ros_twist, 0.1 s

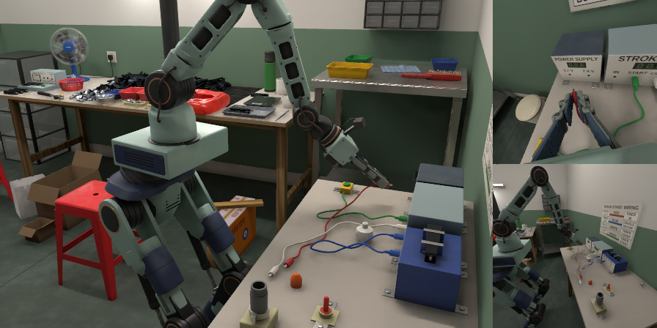R 554 242 857, 62 41 -67, 55 -84 -1, 12. Camera 906 -905 1359, -53 77 -36, 83 56 -2

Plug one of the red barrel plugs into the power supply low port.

twist: {linear: {x: 0.050, y: 0.112, z: -0.044}, angular: {x: 0.04, y: 0.08, z: -0.66}}
gripper: {position: 0.000}
